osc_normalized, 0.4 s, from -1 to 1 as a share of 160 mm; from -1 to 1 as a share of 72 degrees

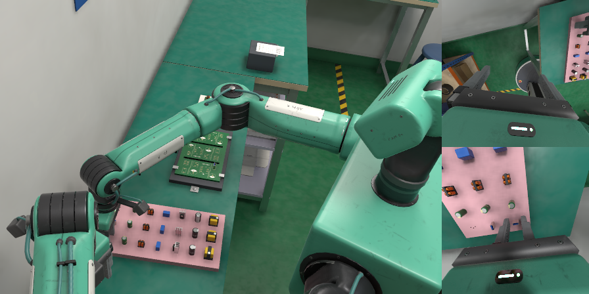R 591 150 30, -1 0 -100, -41 91 1, 25. L 439 376 223, 0 0 -100, 0 -100 0, 110. Camera 109 632 915, 31 -69 -65, -86 -49 11

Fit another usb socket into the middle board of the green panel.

[0.004, -0.001, 0.022, 0.000, 0.000, 0.000, 1.00, 0.000, 0.000, 0.000, 0.000, 0.000, 0.000, -1.00]
